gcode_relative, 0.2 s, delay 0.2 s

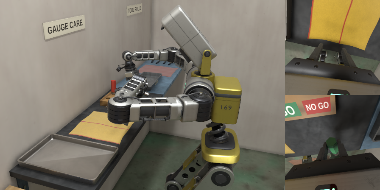R 435 -357 940, -22 1 -98, -2 -100 -1, 30. L 369 47 938, 24 -3 -97, -11 -99 0, 60. Base. Camera 73 1161 1553, 19 -90 -39, -98 -21 1

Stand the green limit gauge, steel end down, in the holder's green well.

T1 G91 G1 X18.8 Y11.4 Z14.0 A0.3 B-7.8 C0.8 S20.0
